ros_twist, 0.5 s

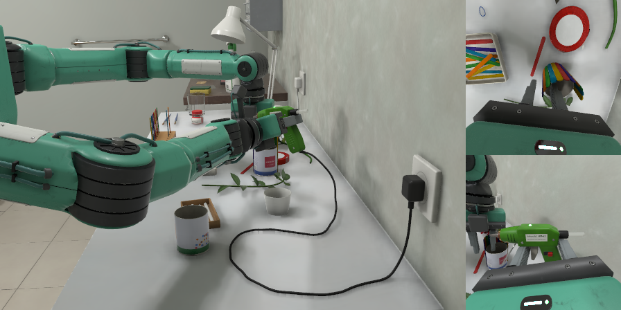R 735 241 181, 68 73 -3, 69 -62 37, 55. L 660 403 86, 0 0 -100, 97 -22 0, 30. Base. Camera 636 -801 438, -3 95 -30, 100 2 -4

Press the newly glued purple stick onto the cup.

right_twist: {linear: {x: 0.001, y: 0.000, z: 0.000}, angular: {x: 0.00, y: 0.00, z: 0.00}}
right_gripper: {position: 0.055}
left_twist: {linear: {x: 0.002, y: 0.002, z: -0.047}, angular: {x: 0.00, y: 0.00, z: 0.00}}
left_gripper: {position: 0.030}
cmd_vel: {linear: {x: 0.000, y: 0.000}, angular: {z: 0.000}}
